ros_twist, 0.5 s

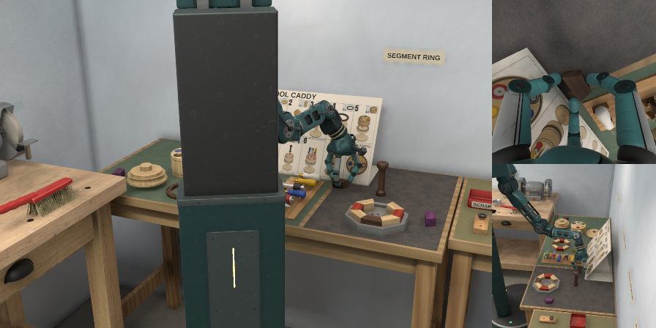R 460 -376 27, 0 0 -100, -7 100 0, 47, tips 0 -33 152, 27 16 152, -27 16 152. Base. Camera -1321 22 760, 94 -4 -35, -6 -100 -2

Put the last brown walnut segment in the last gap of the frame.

twist: {linear: {x: 0.000, y: 0.000, z: 0.000}, angular: {x: 0.00, y: 0.00, z: 0.00}}
gripper: {position: 0.023}
thumb: {thumb_x: 0.000, thumb_y: 0.018, thumb_z: 0.000}
index: {index_x: -0.008, index_y: -0.004, index_z: 0.000}
middle: {middle_x: 0.011, middle_y: -0.006, middle_z: 0.000}
cmd_vel: {linear: {x: 0.000, y: 0.000}, angular: {z: 0.000}}
